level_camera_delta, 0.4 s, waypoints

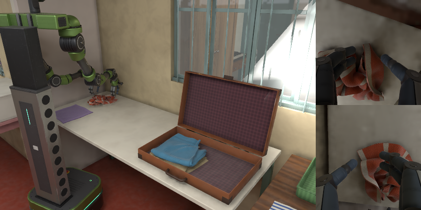R -413 860 2304, -5 100 0, -35 -2 -94, 43, tips 0 -31 145, 12 29 147, -12 30 147. L -615 854 2360, -4 100 3, 51 -1 86, 49, tips 0 33 145, 12 -32 147, -12 -32 146. Base. Camera 1699, -1 39 92, 100 2 0

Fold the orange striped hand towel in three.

R501517501498502500499t500500500i500500500m500500500 L502523499500501500501t500500500i500500500m500500500 B500500500
